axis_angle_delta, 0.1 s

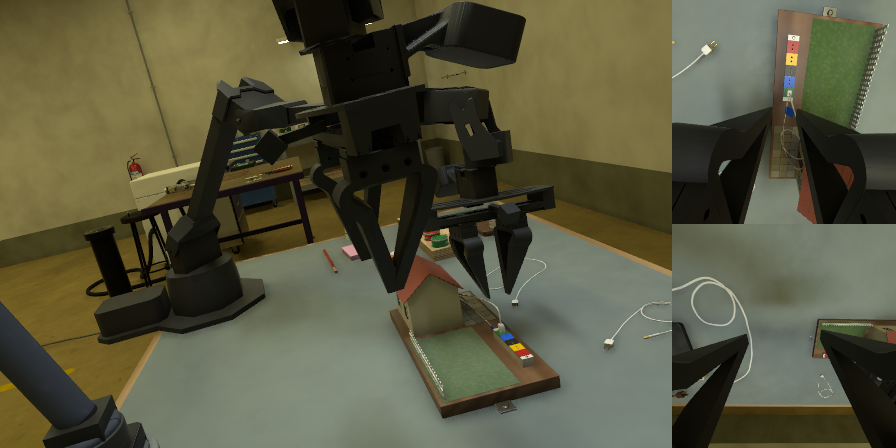R 264 -111 1007, 2 1 -100, 2 100 1, 66. L 429 68 873, -7 -11 -99, -100 7 6, 22. Camera 196 -403 1109, 14 96 -24, 96 -20 -22

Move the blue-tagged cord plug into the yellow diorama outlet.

right position: 0.0 0.0 0.0
left position: 0.0 -0.2 0.0; rotation: -0.45 -0.89 -0.03 0.5
